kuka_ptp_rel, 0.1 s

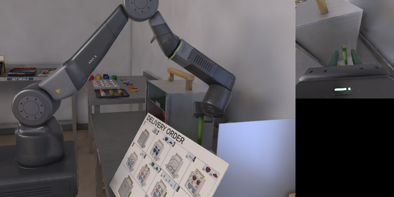R joints 11 52 70 67 68 64, 666 54 994, 28 82 -50, 95 -32 0, 40. Torso joints 508. Base. Camera 169 -844 1306, 27 93 -24, 96 -27 3

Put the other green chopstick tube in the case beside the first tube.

PTP_REL {A1 0.62, A2 -0.31, A3 -0.85, A4 -0.33, A5 0.25, A6 1.26}
